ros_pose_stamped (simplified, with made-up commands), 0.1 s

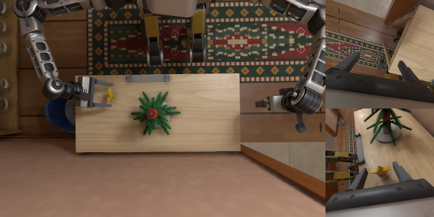R 396 -293 855, 12 74 -67, 99 -16 0, 72. L 476 318 923, 0 0 -100, 0 -100 0, 110. Camera 478 -62 1836, -1 -2 -100, 7 100 -3
right_pose: {position: {x: 0.3964, y: -0.2935, z: 0.8546}, orientation: {x: -0.695, y: -0.593, z: -0.310, w: 0.265}}
right_gripper: {position: 0.0721}
left_pose: {position: {x: 0.4764, y: 0.3179, z: 0.9226}, orientation: {x: 1.000, y: 0.000, z: 0.000, w: 0.000}}
left_gripper: {position: 0.1100}

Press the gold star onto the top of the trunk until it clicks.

right_pose: {position: {x: 0.3965, y: -0.2938, z: 0.8547}, orientation: {x: -0.695, y: -0.592, z: -0.310, w: 0.265}}
right_gripper: {position: 0.0320}
left_pose: {position: {x: 0.4764, y: 0.3180, z: 0.9225}, orientation: {x: 1.000, y: 0.000, z: 0.000, w: 0.000}}
